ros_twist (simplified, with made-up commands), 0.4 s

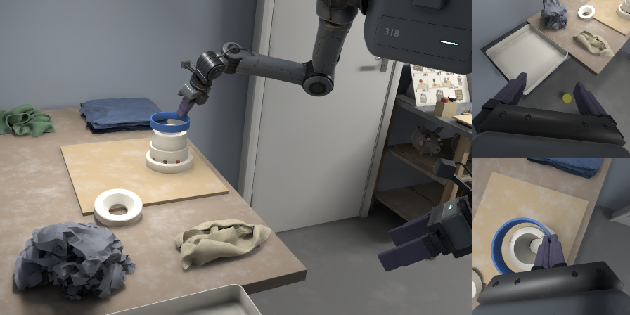R 113 -696 179, 0 -50 -87, -100 0 0, 4. L 592 155 298, 19 -71 -67, -98 -13 -14, 94. Base. Camera 1292 282 735, -77 -49 -42, -57 82 9

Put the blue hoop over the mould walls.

right_twist: {linear: {x: 0.002, y: 0.004, z: -0.010}, angular: {x: 0.00, y: 0.00, z: 0.00}}
right_gripper: {position: 0.000}
left_twist: {linear: {x: 0.000, y: 0.000, z: 0.000}, angular: {x: 0.00, y: 0.00, z: 0.00}}
left_gripper: {position: 0.094}
cmd_vel: {linear: {x: 0.000, y: 0.000}, angular: {z: 0.000}}
